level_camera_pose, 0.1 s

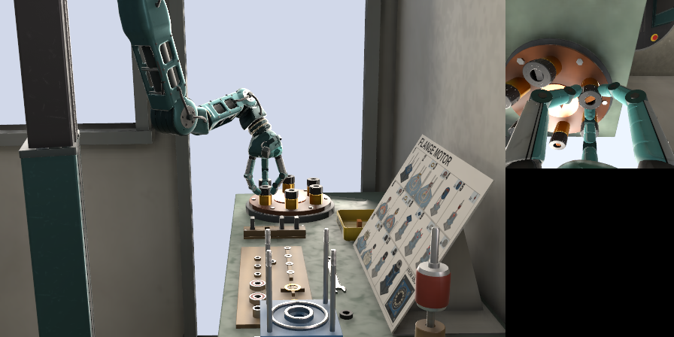R 28 431 1612, 0 100 0, -87 0 50, 29, tips 0 -22 152, 20 12 152, -20 12 152. Camera 505, 0 23 97, 100 2 0
R507608653500600500413500550029t500500500i500500500m500500500

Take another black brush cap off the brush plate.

R507606653500600500413500550014t500525486i468481477m532481477
